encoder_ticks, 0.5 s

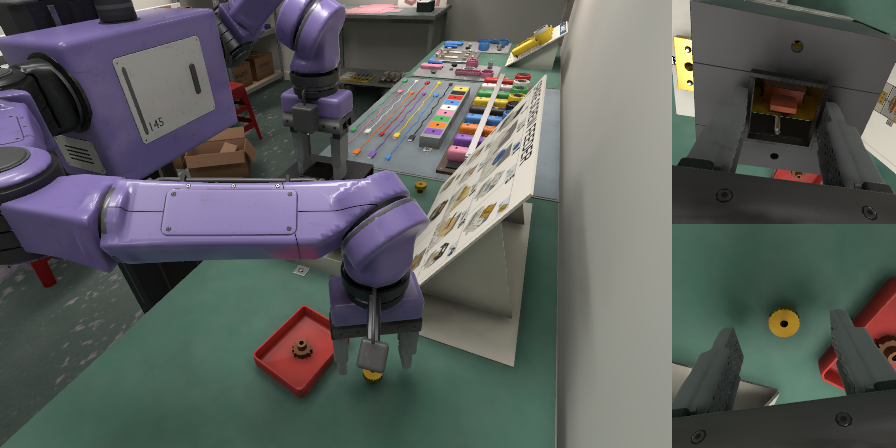R joints 88 34 87 62 -57 -104 -60, 636 -255 833, 0 0 -100, -87 -50 0, 68. L joints 129 5 60 87 -22 -86 -1, 464 -40 956, 0 0 -100, 100 -1 0, 53. Torso joints 661. Base. Camera 729 -513 1244, -37 71 -60, 90 43 -5
3049,2435,3040,2752,1395,869,1368,68,3517,2099,2732,3037,1794,1074,2035,53,661,0,0,2048

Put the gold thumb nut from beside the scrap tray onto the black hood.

3049,2436,3040,2753,1395,869,1369,68,3509,2097,2726,3038,1785,1086,2033,43,661,0,0,2048
